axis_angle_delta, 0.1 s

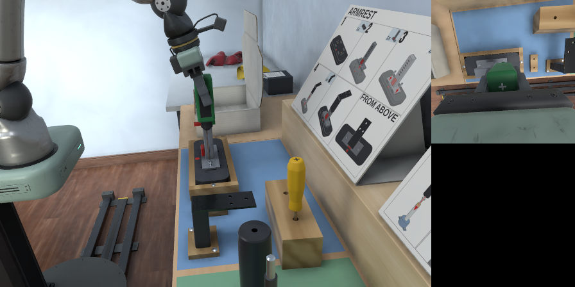R 551 -110 233, 27 0 -96, -1 -100 0, 42. Camera 534 -879 485, 4 90 -44, 99 -8 -7

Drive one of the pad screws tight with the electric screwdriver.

position: 0.0 0.0 0.0; gripper: 3.2
